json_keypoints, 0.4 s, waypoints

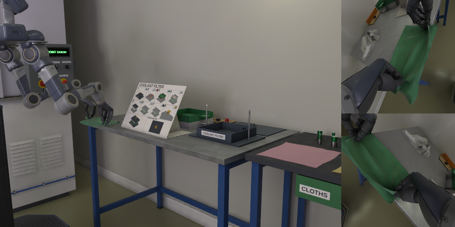R 484 -170 883, -16 -4 -99, 95 26 -17, 0, tips 14 46 125, 22 55 127, 4 53 127, -13 48 122, -28 50 110. L 507 56 884, -11 9 -99, -78 61 14, 0, tips 15 -41 125, 22 -53 126, 3 -49 126, -13 -48 122, -28 -50 109. Base. Camera -542 -1869 1270, 68 72 -17, 72 -69 -1
{"right": {"points": [503.6, -164.4, 1001.0, 474.4, -172.2, 884.5, 493.4, -167.0, 881.1], "thumb": [13.6, 46.1, 124.5], "index": [22.2, 54.9, 126.8], "middle": [4.5, 53.2, 126.7], "ring": [-12.6, 47.7, 121.9], "little": [-28.2, 49.5, 109.7]}, "left": {"points": [520.0, 44.8, 1002.4, 499.0, 61.6, 885.1, 514.6, 49.4, 882.2], "thumb": [15.3, -41.3, 125.1], "index": [22.1, -52.7, 126.4], "middle": [2.6, -49.2, 126.0], "ring": [-12.6, -47.8, 121.8], "little": [-27.7, -49.7, 109.5]}, "base": [0.0, 0.0, 0.000]}

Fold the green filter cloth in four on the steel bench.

{"right": {"points": [503.8, -164.5, 1000.9, 453.1, -178.1, 888.2, 515.0, -161.3, 877.1], "thumb": [15.7, 13.2, 123.2], "index": [20.2, 78.2, 124.7], "middle": [4.1, 76.3, 125.3], "ring": [-13.3, 70.6, 122.4], "little": [-28.2, 73.5, 109.7]}, "left": {"points": [520.3, 44.4, 1002.4, 482.2, 74.6, 888.1, 531.9, 35.9, 879.1], "thumb": [15.2, -14.1, 123.9], "index": [20.5, -78.7, 124.7], "middle": [4.3, -74.8, 125.4], "ring": [-13.2, -71.3, 122.0], "little": [-28.4, -73.7, 109.5]}}
